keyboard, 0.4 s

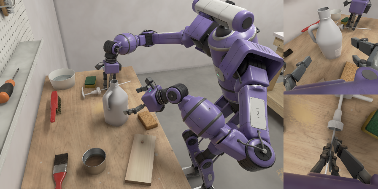R -186 693 1044, -9 99 -13, -34 9 93, 4. L -37 588 753, -72 54 43, 49 -5 87, 128. Camera 732, 1 58 81, 100 -1 0

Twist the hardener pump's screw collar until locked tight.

R> d4 r72 s5 k2 q2 j4 x4 L> d10 r50 s9 i15 q13 l20 x21
